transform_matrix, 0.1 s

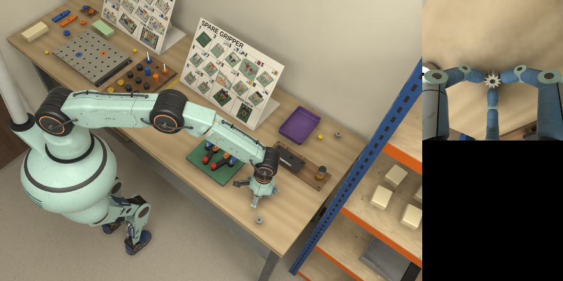R 291 -597 4, 0 1 -100, 96 28 0, 28, tips 0 -23 132, 19 11 132, -19 11 132. Base. Camera -306 -857 1322, 43 35 -83, 64 -77 0
matrix: -0.275 0.961 -0.005 0.291 0.961 0.275 0.005 -0.597 0.006 -0.003 -1.000 0.004; gripper: 0.028; thumb: 0.000 -0.023 0.132; index: 0.019 0.011 0.132; middle: -0.019 0.011 0.132
base: 0.000 0.000 0.000

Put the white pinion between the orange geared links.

gripper: 0.018; thumb: 0.000 -0.016 0.132; index: 0.015 0.009 0.132; middle: -0.015 0.009 0.132
